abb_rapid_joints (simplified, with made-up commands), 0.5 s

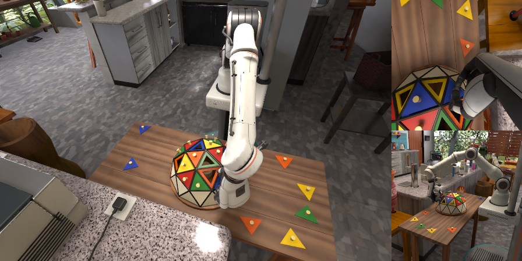R joints -15 47 76 -27 78 -56, 609 112 120, -47 -55 -69, 42 54 -73, 1, tips 24 50 155, 26 80 157, 9 63 92, -15 59 82, -31 59 74. Torso joints 541. Base. Camera 1008 186 789, -65 -29 -70, -36 93 -4
MoveAbsJ [-14.7,46.6,76.0,-26.7,77.9,-55.9], v10, fine, tool0;
g_MoveTo 0.5;
Set_thumb [24.4,49.6,154.6];
Set_index [26.2,80.1,157.0];
Set_middle [9.4,62.8,91.6];
Set_ring [-14.5,59.4,81.7];
Set_little [-30.9,58.8,73.8];
Set_torso [541.3];
Set_base [0.0,0.0,0.0];

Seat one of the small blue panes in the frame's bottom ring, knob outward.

MoveAbsJ [-14.6,46.4,76.7,-26.5,77.4,-55.7], v10, fine, tool0;
g_MoveTo 7.9;
Set_thumb [24.4,43.6,155.0];
Set_index [25.5,86.8,157.1];
Set_middle [9.3,62.4,92.4];
Set_ring [-14.7,59.1,82.6];
Set_little [-30.6,58.3,74.7];
Set_base [-0.1,0.0,0.0];
